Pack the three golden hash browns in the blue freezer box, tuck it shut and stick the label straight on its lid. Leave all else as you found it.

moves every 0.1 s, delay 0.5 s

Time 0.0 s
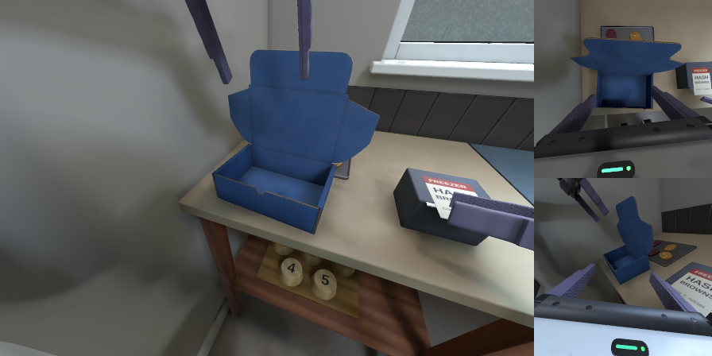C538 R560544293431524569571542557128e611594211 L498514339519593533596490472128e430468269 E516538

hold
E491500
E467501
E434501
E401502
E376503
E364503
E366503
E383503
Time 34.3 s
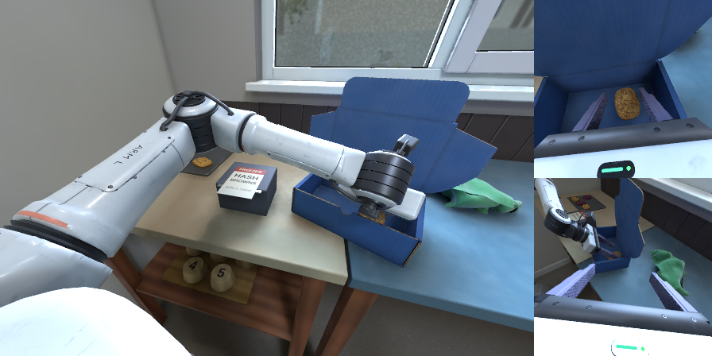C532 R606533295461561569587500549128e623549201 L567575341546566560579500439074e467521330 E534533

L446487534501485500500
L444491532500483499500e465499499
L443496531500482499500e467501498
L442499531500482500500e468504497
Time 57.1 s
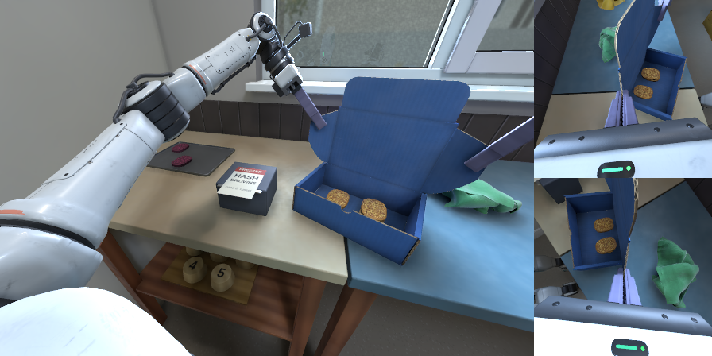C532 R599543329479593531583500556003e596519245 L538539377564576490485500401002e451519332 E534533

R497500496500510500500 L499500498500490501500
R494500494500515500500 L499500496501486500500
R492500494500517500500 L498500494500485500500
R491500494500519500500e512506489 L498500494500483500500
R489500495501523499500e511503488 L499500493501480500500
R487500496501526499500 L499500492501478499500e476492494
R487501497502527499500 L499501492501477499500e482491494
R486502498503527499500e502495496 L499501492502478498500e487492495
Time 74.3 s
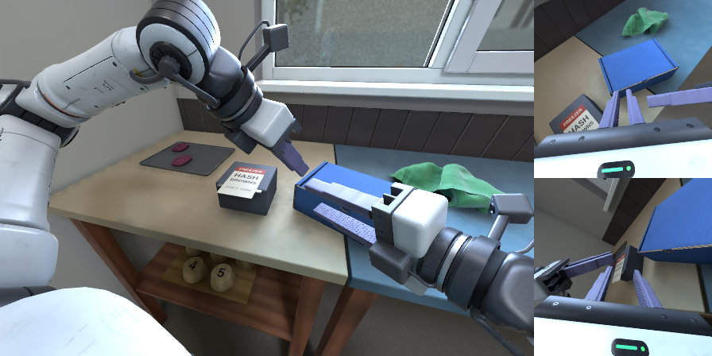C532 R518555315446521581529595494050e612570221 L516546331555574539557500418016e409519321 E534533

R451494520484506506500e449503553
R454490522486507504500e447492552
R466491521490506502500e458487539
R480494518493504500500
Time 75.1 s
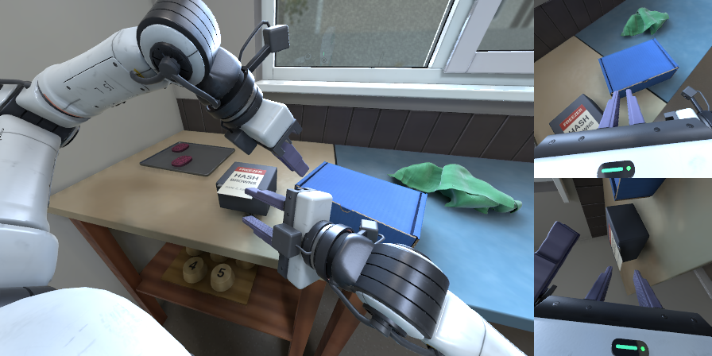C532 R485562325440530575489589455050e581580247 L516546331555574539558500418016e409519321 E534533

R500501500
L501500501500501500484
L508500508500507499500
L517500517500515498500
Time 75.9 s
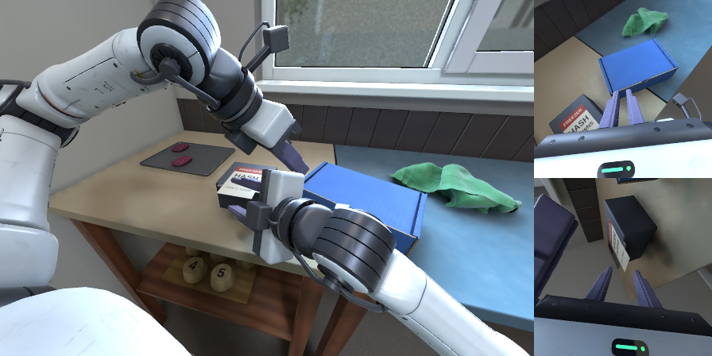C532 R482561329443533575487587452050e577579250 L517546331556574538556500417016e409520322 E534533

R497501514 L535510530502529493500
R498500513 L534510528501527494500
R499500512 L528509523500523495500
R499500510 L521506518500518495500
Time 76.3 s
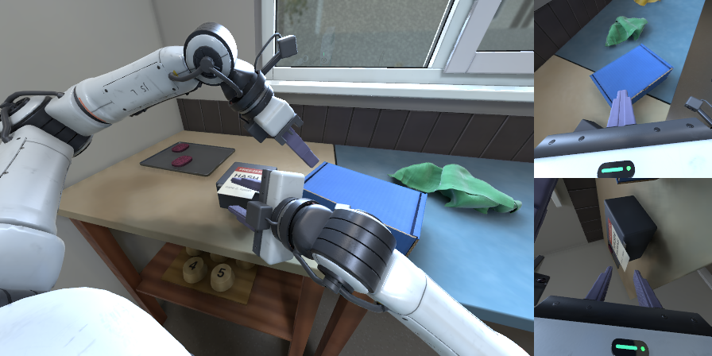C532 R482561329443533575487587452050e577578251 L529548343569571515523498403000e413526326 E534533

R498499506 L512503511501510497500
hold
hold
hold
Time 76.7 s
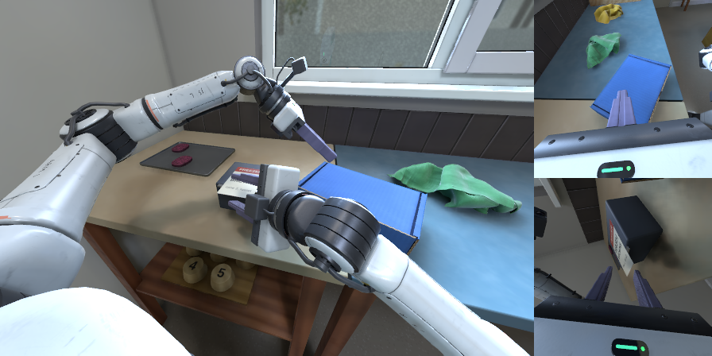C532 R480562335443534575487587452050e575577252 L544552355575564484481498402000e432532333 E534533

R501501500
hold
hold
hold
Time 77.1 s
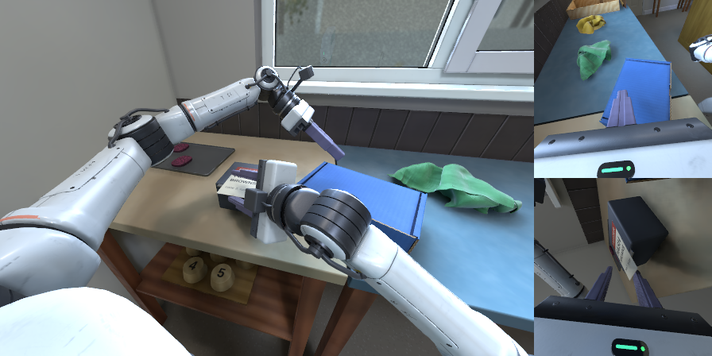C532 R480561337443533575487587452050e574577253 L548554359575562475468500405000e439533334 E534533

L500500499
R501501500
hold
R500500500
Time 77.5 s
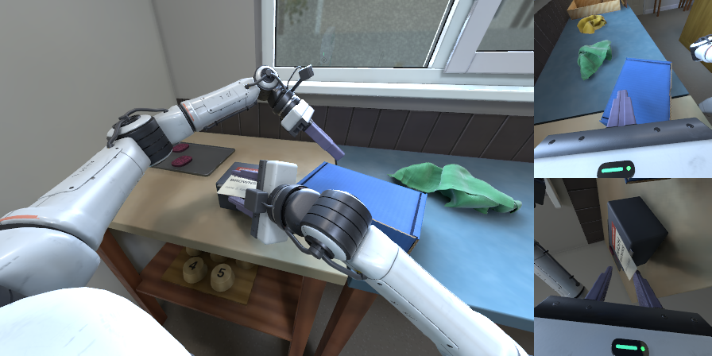C532 R480561337443533575487587452050e574577253 L548554359575562475469500405000e439533334 E534533

R499500500500500500460
R500500500500500500460
R500500500500500500460
hold
R500500500500500500473
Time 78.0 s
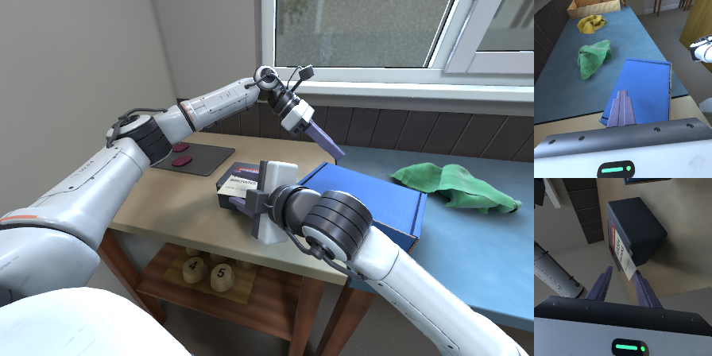C532 R480562337443533575487587452050e574577253 L548554359575562475469500405000e439533334 E534533

R500500500
hold
hold
hold
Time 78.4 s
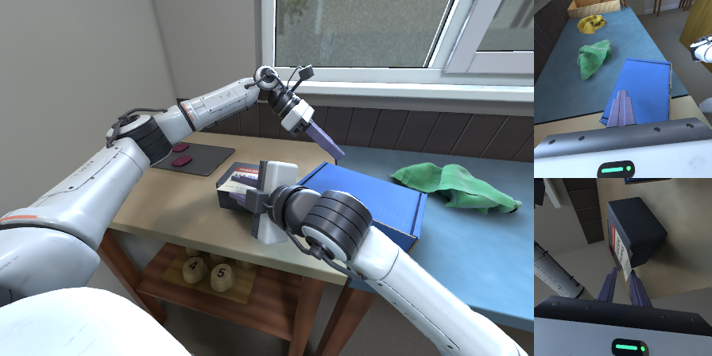C532 R480562337443533575487587452009e574577253 L548554359575562475469500405000e439533334 E534533

hold
R500497500
R500489501
R501480503e500485508
R502475506e500481510
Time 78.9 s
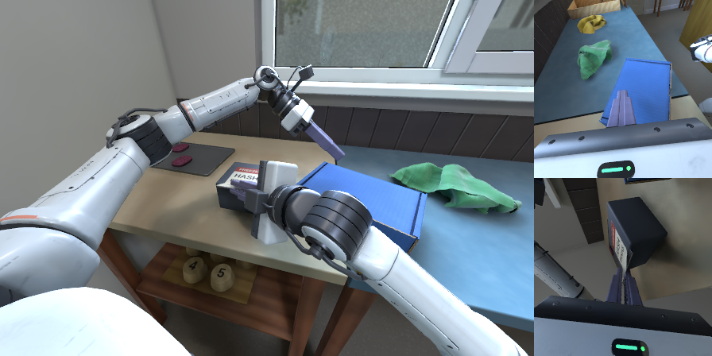C532 R480562337443533575487587452000e574577253 L548554359575562475469500405000e439533334 E534533

R504472507e499480510
R506468506501501500500e500480508
R512468502503502499500e504482505
R518474494505504499500e511490499
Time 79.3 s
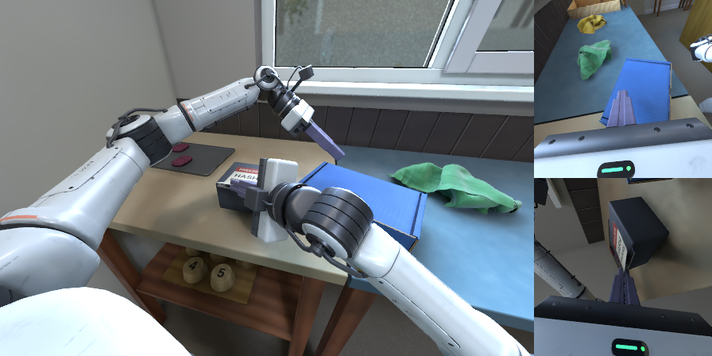C532 R480559338443533575487587452000e574574254 L548554359575562475469500405000e439533334 E534533

R528483487504506499500
R541491481502508499500
R552495477500511499500
R558496475499512499500e531501480 L500500500
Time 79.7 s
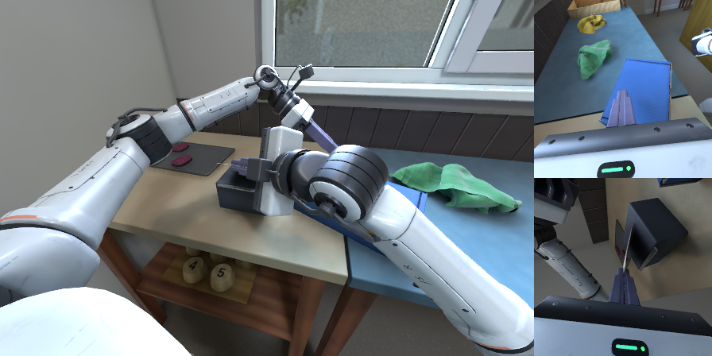C532 R483546340444533576487587453000e574565258 L548553359575562475469500405000e439533334 E534533

R559493475499512499500e532496479
R558489476500512499500e529493479
R556487481502512498500e527496478
R551491490503510498500e523499478
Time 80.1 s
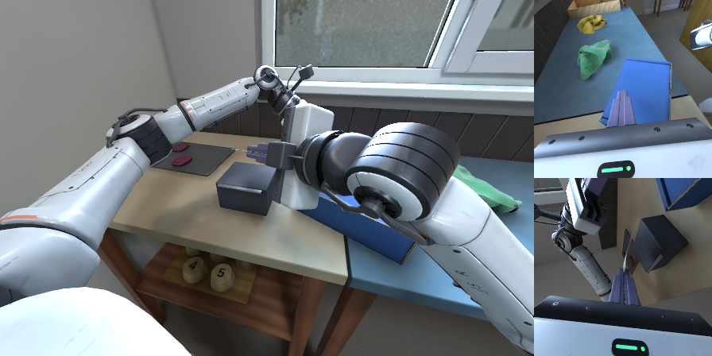C532 R497539334452530582484589458000e584566253 L548553359575562475469500405000e439533334 E534533

R546499500502508499500
R544507511502507499500
R542514521502506499500
R538521531502505499500e506516482
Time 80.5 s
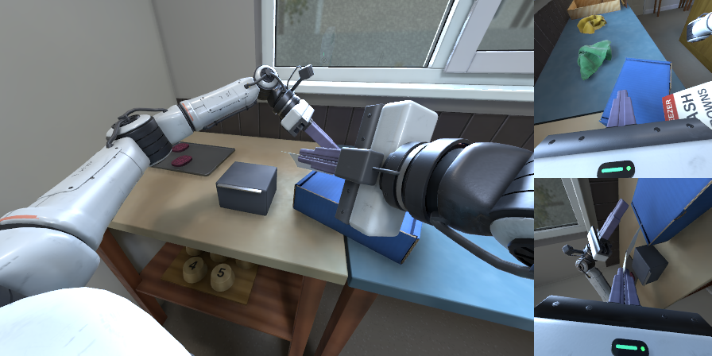C532 R522535323468530590478590462000e598565243 L548553359575562475469500405000e439533334 E534533

R531523535e502514487
R520520530502501500500e498512493
R510515520
R503508509
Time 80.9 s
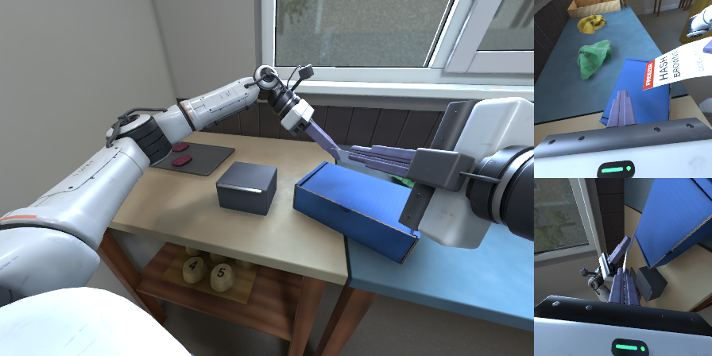C532 R542535325480527594476592468000e604569234 L548553359575562475469500405000e439533334 E534533

hold
hold
hold
hold
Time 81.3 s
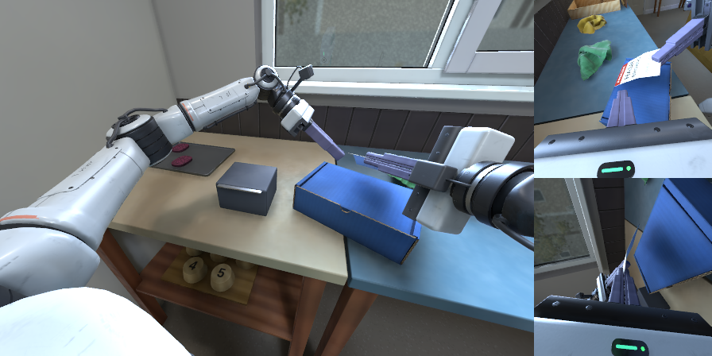C532 R554544338483525595475592471000e604574230 L548553359575562475469500405000e439533334 E534533

R500499500
R499498500
hold
hold
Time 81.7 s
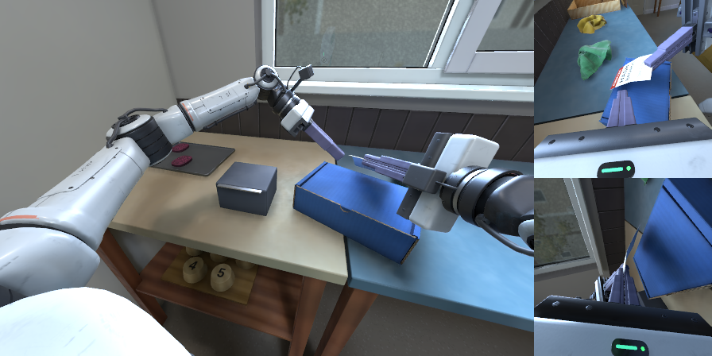C532 R554545340483525595475592471000e604575230 L548553359575562475469500405000e439533334 E534533

hold
R495505495497500502500
R491511490494500504500
R489515489493500506500
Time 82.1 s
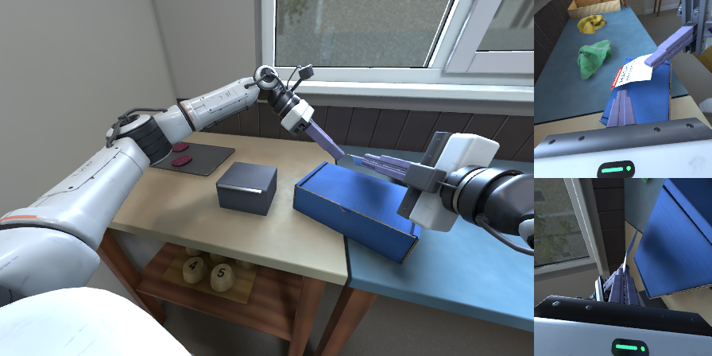C532 R554545340483525595475592471000e604574230 L548553359575562475469500405000e439533334 E534533

R490518489493500506500
R492521491492500506500
R494522493492500506500 L501500500
R496521496493500506500e500505495 L509504496
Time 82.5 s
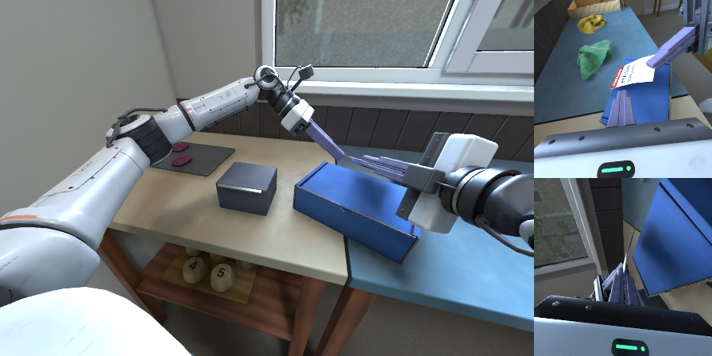C532 R552547337482529594472590467000e603575230 L548553359575562475469500405000e439533334 E534533

R498519498494500505500 L520509491
R501512500497500503500 L531514485
L535517483
L529517485
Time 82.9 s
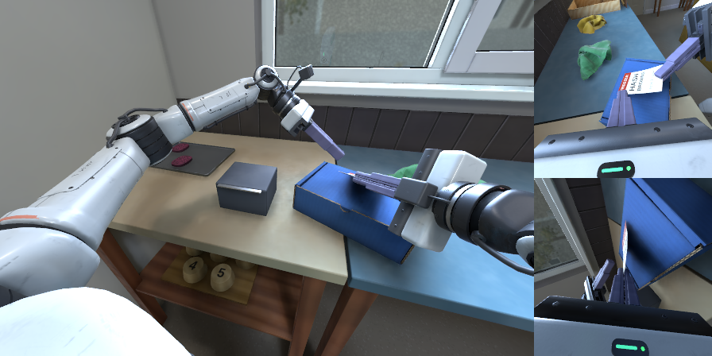C532 R549556334479537591464583458000e602578230 L548553359575562475469500405000e439533334 E534533

L519515490
L509514496
L503513499
L500508500
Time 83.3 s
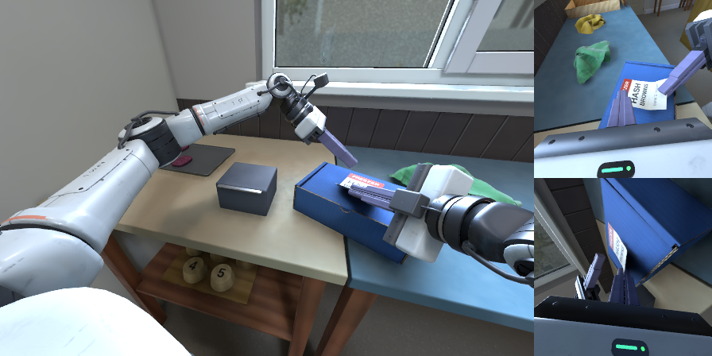C532 R548561333477541588460579453000e602580228 L560559353575562475469500405000e445535335 E534533

hold
hold
hold
hold
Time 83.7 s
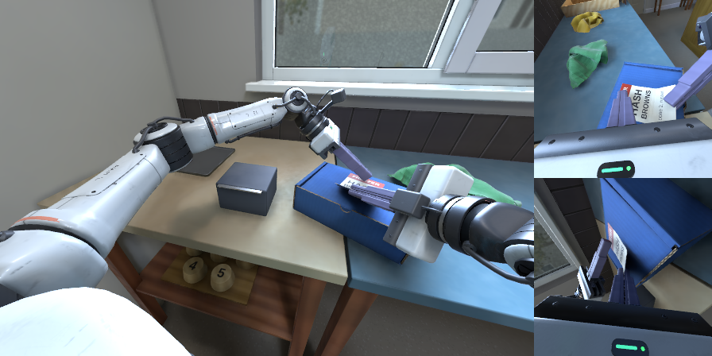C532 R548561333477541589460579453000e602580228 L565565351575561475469500405000e448537335 E534533

R499500500499500500514
hold
hold
hold
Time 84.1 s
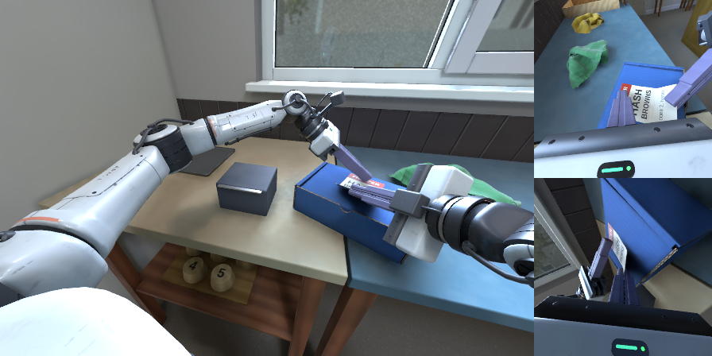C532 R548561333478541589460579454000e602580228 L565565351575561476469500405000e448538335 E534533

hold
hold
R499498497
R497493492
R496488485
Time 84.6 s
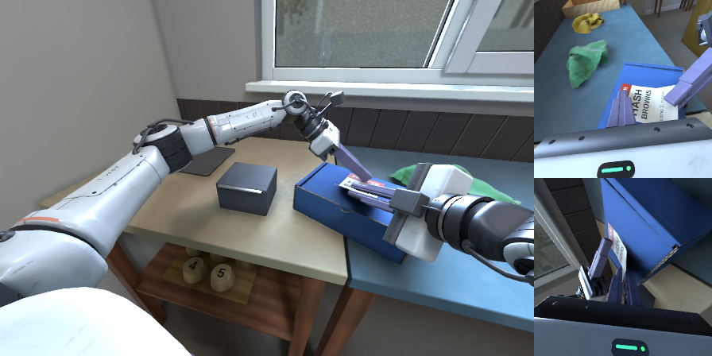C532 R548561333477541588460579453014e602580229 L565565351575561476469500405000e448538335 E534533

R500486480
R506483474
R513480468
R518479464 L500502500
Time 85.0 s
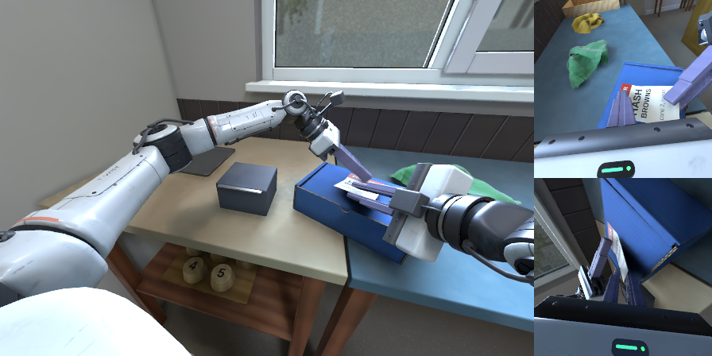C532 R547561332477541588460579453014e602579229 L565565351576561475469500405000e448538335 E534533

R519480462e520487475 L500497500
R516482467e519488476 L496492497
R512486475 L490489490e485493499
R507491485 L485494484e478495499
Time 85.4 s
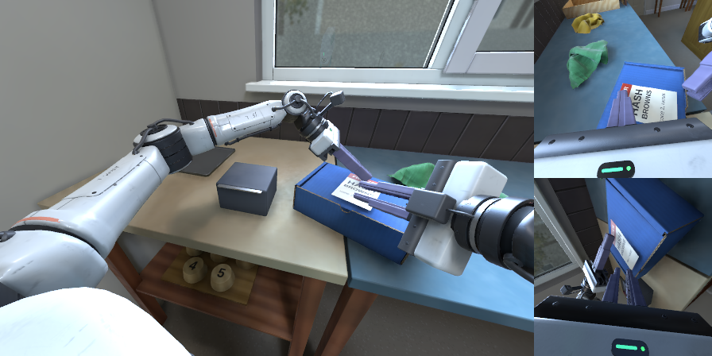C532 R549554322478541588460579453014e606576225 L565565351575561475469500405000e448538335 E534533

L484502481e477500499
L488508485e482503499
R500500500 L493513492e489504499
L498512497
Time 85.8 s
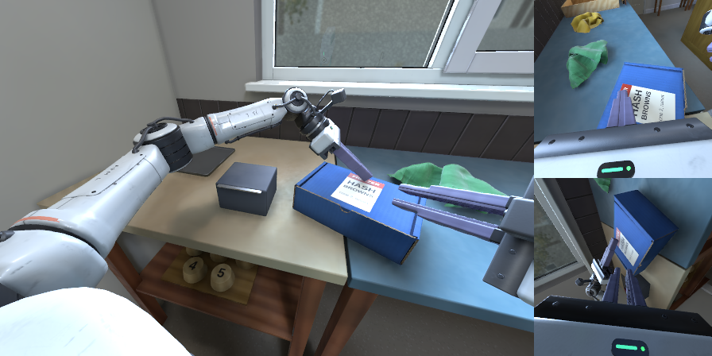C532 R556545307478541588460579453014e613571216 L564563349575562475469500405000e446536335 E534533

hold
hold
hold
L500502501
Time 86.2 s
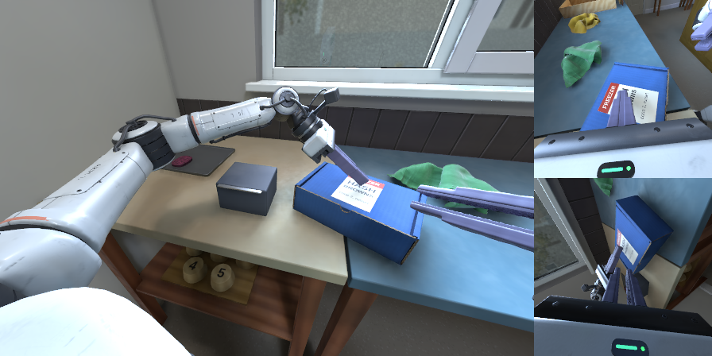C532 R557544304478541588460579453014e614571215 L559564343575562476469500405000e438536334 E534533

L500497501
L497492496
L491489489
L486494484
L484502482
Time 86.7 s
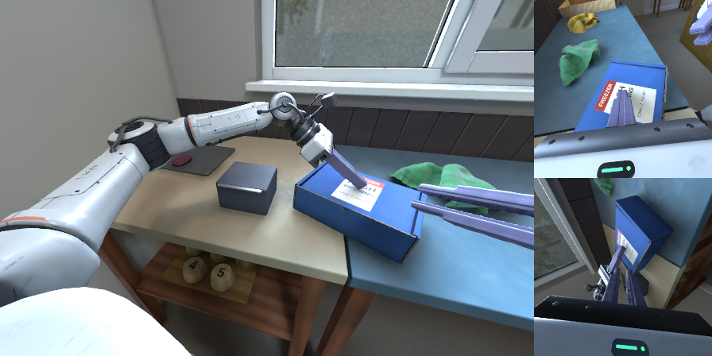C532 R557543304478541588460579453014e614570215 L558565342575561476469500405000e438536334 E534533

L487509485
L493513492
L498512497
hold
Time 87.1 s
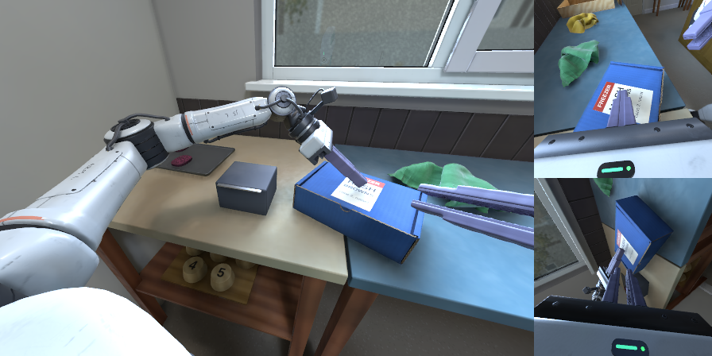C532 R557543304477541588460579453014e614570215 L556561339575562476469500405000e434535333 E534533

L499506500
hold
hold
hold
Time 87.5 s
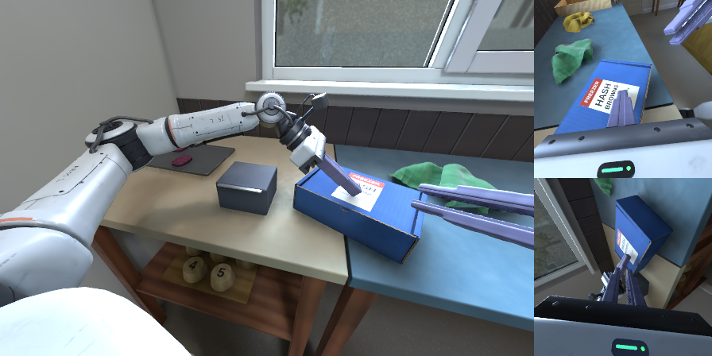C532 R557543304477541588460579453014e614570215 L551565334575561476469500405000e429536333 E534533

hold
R501500501
R501501502
hold
R501501501
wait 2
